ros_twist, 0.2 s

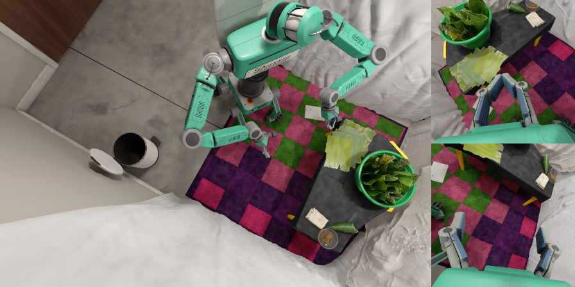R 463 -130 270, 52 43 -74, 77 -61 18, 116. L 506 218 337, 67 9 -74, 14 -99 0, 0. Base. Camera 524 -496 1610, -16 6 -99, 41 91 -1

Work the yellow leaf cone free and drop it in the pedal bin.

right_twist: {linear: {x: 0.001, y: -0.003, z: -0.001}, angular: {x: 0.00, y: 0.00, z: 0.00}}
right_gripper: {position: 0.116}
left_twist: {linear: {x: 0.001, y: -0.003, z: 0.001}, angular: {x: 0.00, y: 0.00, z: 0.00}}
left_gripper: {position: 0.001}
cmd_vel: {linear: {x: 0.110, y: -0.027}, angular: {z: 0.15}}
